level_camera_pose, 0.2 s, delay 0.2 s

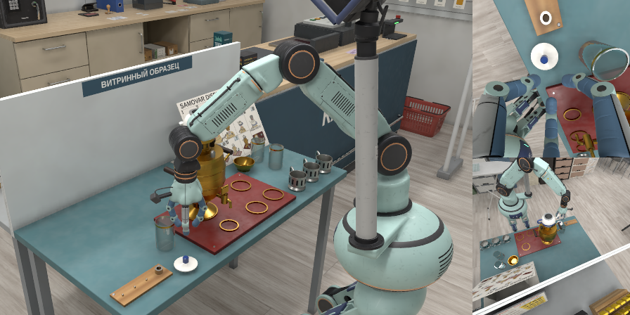R -112 763 1112, 0 100 1, -5 -1 100, 35, tips 0 -26 147, 22 13 147, -22 13 147. Base. Camera 879, 2 44 90, 100 -3 0
R472691528500600501495499600035t500500500i500500500m500500500 B500500500

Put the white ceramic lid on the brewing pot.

R472706523500600501495499600035t500500499m499500499
